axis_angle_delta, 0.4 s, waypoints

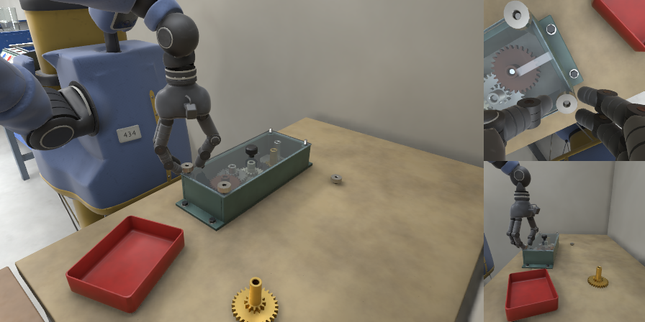R 480 -98 927, 0 -1 -100, -52 -86 0, 29, tips 0 -26 176, 15 25 178, -15 25 178. Base. Camera 1000 -501 1283, -58 65 -48, 74 67 0

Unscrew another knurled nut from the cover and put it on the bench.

position: 0.2 -0.2 0.0; rotation: 0.00 -0.01 -1.00 45.5; gripper: 2.9; thumb: 0.0 0.0 0.0; index: 0.0 -0.1 -0.1; middle: 0.0 -0.1 -0.1
base: 0.0 0.0 0.0
